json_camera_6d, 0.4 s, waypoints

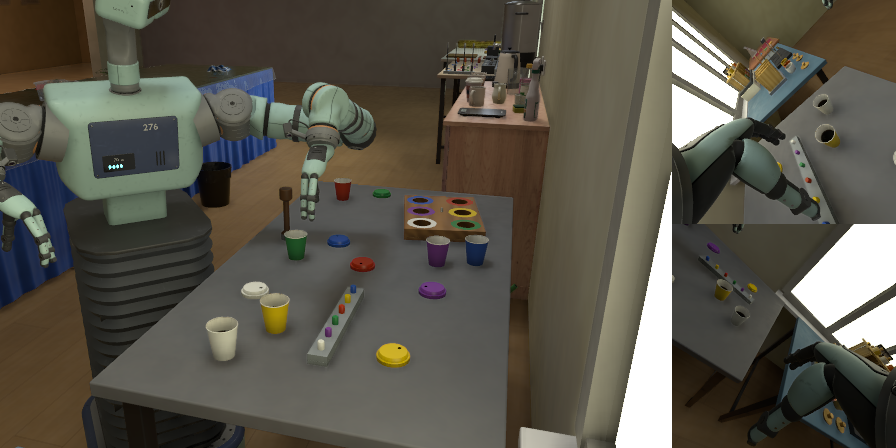R -475 42 913, 0 94 35, 88 16 -44, 81, tips 13 -10 103, 18 89 104, 3 90 105. L -45 -34 1125, 0 94 35, 12 -35 93, 81, tips 13 10 103, 20 -87 105, 5 -89 105. Base. Camera 575, 0 -94 -35
{"right": {"position": [-0.475, 0.042, 0.913], "rotation": [0.471, -0.309, 0.826, 0.882, 0.164, -0.441], "gripper": 0.081, "thumb": [0.013, -0.010, 0.103], "index": [0.018, 0.089, 0.104], "middle": [0.003, 0.090, 0.105]}, "left": {"position": [-0.045, -0.034, 1.125], "rotation": [-0.993, -0.047, 0.112, 0.121, -0.350, 0.929], "gripper": 0.081, "thumb": [0.013, 0.010, 0.103], "index": [0.020, -0.087, 0.105], "middle": [0.005, -0.089, 0.105]}, "base": [0.000, 0.000, 0.000]}

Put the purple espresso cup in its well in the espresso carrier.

{"right": {"position": [-0.475, 0.042, 0.913], "rotation": [0.471, -0.308, 0.827, 0.882, 0.165, -0.441], "gripper": 0.081, "thumb": [0.013, -0.010, 0.103], "index": [0.018, 0.089, 0.104], "middle": [0.003, 0.090, 0.105]}, "left": {"position": [0.016, -0.028, 1.177], "rotation": [-0.993, -0.049, 0.111, 0.121, -0.349, 0.929], "gripper": 0.069, "thumb": [0.013, 0.001, 0.105], "index": [0.020, -0.082, 0.106], "middle": [0.005, -0.083, 0.105]}, "base": [0.000, 0.000, 0.000]}
